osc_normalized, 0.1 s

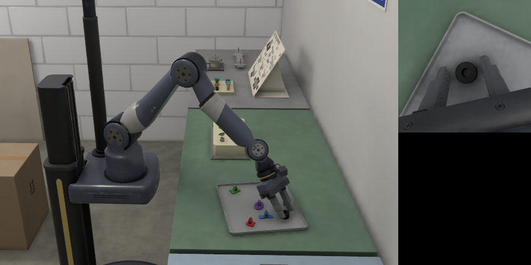R 626 -231 28, 44 -34 -83, -61 -80 0, 43. Base. Camera 399 -1549 930, -4 90 -43, 100 4 0

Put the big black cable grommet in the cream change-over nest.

[0.000, 0.000, 0.000, 0.000, 0.000, 0.000, 0.95, 0.000, 0.000, 0.000]
